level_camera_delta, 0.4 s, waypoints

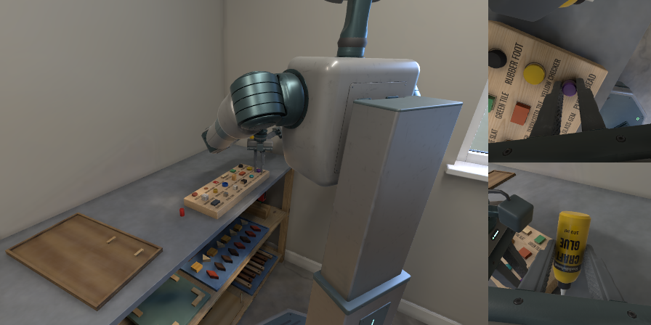R 86 454 1321, -85 49 -19, -6 27 96, 42. L 90 563 1200, 0 100 -1, 100 0 -2, 21. Base. Camera 614, 1 40 92, 100 -2 0

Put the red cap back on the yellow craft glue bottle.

R500500500500500500496 L500501500500500500513
